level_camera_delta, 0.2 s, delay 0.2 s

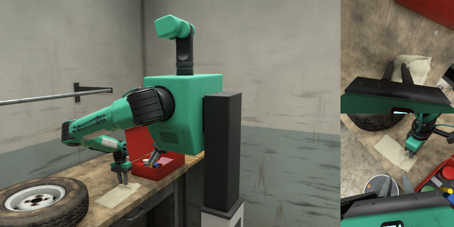R -109 508 1378, -54 81 -23, -40 0 92, 31. L -275 642 1407, 8 100 -3, 91 -9 -40, 24. Base. Camera 656, 0 17 98, 100 2 0

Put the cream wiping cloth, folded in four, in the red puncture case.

R500500500 L507504497498500499493 B500500500
